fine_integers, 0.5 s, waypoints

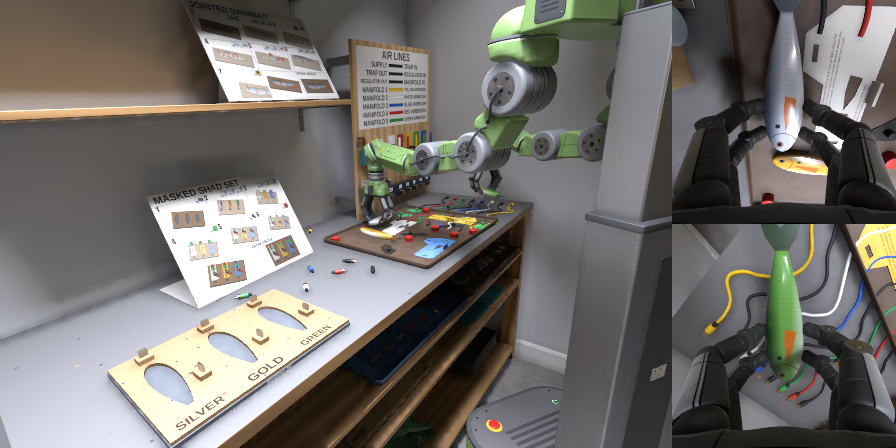R 629 -209 90, 0 0 -100, 17 99 0, 38, tips 18 -27 146, 18 27 146, -18 28 146, -18 -27 146. L 645 276 35, 0 1 -100, -86 -51 0, 39, tips 18 27 147, 18 -28 146, -18 -27 146, -18 25 147. Base. Camera -587 864 439, 90 -31 -29, -34 -94 -6
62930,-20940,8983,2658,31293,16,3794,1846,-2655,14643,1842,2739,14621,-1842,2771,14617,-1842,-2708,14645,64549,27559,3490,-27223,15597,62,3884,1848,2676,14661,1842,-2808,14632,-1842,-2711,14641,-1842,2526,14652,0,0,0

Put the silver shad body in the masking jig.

59334,-9526,9018,3892,31136,-26,2297,1843,-1547,14347,1842,1147,14182,-1842,1170,14178,-1842,-1083,14180,62817,25018,7290,-20995,23275,-30,2424,1843,1387,14294,1842,-1147,14136,-1842,-921,14174,-1842,979,14200,-12,5,-2
